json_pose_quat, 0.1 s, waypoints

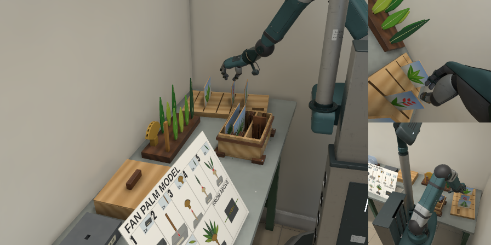R 315 540 163, 41 17 -90, 2 98 19, 20, tips 15 30 124, 21 65 126, 4 64 126. Base. Camera -1220 286 833, 83 26 -50, 27 -96 -5
{"arm": {"position": [0.315, 0.540, 0.163], "rotation": [0.206, 0.029, 0.974, 0.091], "gripper": 0.020, "thumb": [0.015, 0.030, 0.124], "index": [0.021, 0.065, 0.126], "middle": [0.004, 0.064, 0.126]}, "base": [0.000, 0.000, 0.000]}

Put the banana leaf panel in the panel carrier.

{"arm": {"position": [0.325, 0.615, 0.164], "rotation": [0.204, 0.020, 0.975, 0.087], "middle": [0.005, 0.065, 0.126]}, "base": [0.001, 0.000, -0.001]}
